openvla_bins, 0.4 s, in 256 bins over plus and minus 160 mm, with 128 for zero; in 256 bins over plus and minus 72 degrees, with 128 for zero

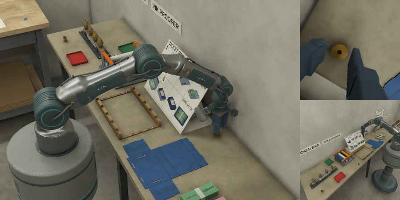R 307 140 1892, 1 79 61, -69 45 -57, 37. Base. Camera 1324, -1 -79 -61

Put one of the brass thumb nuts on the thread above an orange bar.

125 144 144 128 128 128 104 128 128 128
